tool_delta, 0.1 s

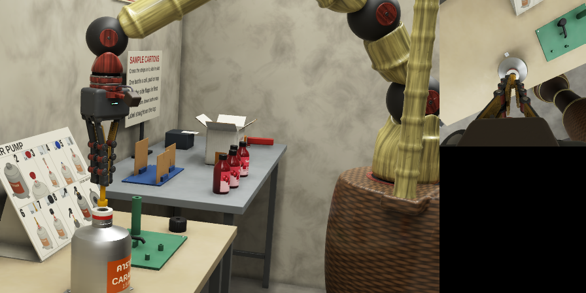R -221 288 1185, 0 100 0, 61 0 79, 8. Camera 1297, 1 18 98, 100 -6 0

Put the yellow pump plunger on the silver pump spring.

R500500503500500500492
